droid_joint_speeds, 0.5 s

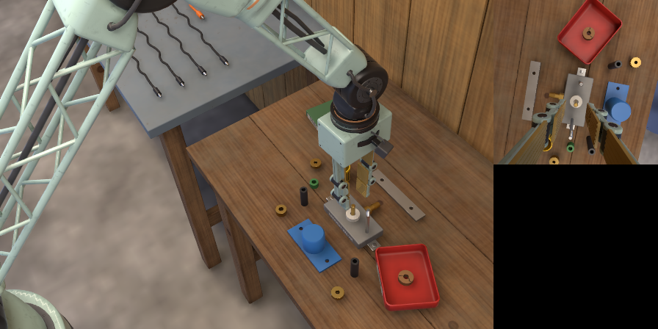R joints 4 40 105 0 35 -97, 790 -49 116, 1 0 -100, -100 -6 -1, 42. Torso joints 161. Camera 313 -652 1140, 24 60 -76, 86 -50 -12

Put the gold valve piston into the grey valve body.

[-0.17, -0.16, 0.29, 0.00, -0.12, 0.02, 0.76, 0.000]
